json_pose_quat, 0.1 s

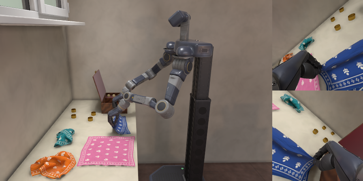R 526 -148 878, 1 -1 -100, 100 0 1, 0, tips 16 37 125, 22 52 126, 7 52 127, -12 47 121, -28 49 109. L 530 127 878, 1 0 -100, -100 0 -1, 0, tips 13 -42 124, 22 -52 126, 2 -49 125, -12 -46 121, -28 -49 109. Base. Camera 392 1490 1542, -2 -96 -29, -100 2 0
{"right": {"position": [0.526, -0.148, 0.878], "rotation": [0.006, 0.707, 0.707, 0.002], "gripper": 0.000, "thumb": [0.016, 0.037, 0.125], "index": [0.022, 0.052, 0.126], "middle": [0.007, 0.052, 0.127], "ring": [-0.012, 0.047, 0.121], "little": [-0.028, 0.049, 0.109]}, "left": {"position": [0.530, 0.127, 0.878], "rotation": [0.004, -0.706, 0.708, -0.006], "gripper": 0.000, "thumb": [0.013, -0.042, 0.124], "index": [0.022, -0.052, 0.126], "middle": [0.002, -0.049, 0.125], "ring": [-0.012, -0.046, 0.121], "little": [-0.028, -0.049, 0.109]}, "base": [0.000, 0.000, 0.000]}

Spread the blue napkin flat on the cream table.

{"right": {"position": [0.543, -0.148, 0.861], "rotation": [0.009, 0.707, 0.707, 0.007], "thumb": [0.020, 0.078, 0.102], "index": [0.018, 0.028, 0.114], "middle": [0.005, 0.037, 0.119], "ring": [-0.012, 0.048, 0.121]}, "left": {"position": [0.547, 0.127, 0.861], "rotation": [0.009, -0.706, 0.708, -0.008], "thumb": [0.021, -0.082, 0.101], "index": [0.018, -0.026, 0.113], "middle": [0.005, -0.038, 0.118]}}
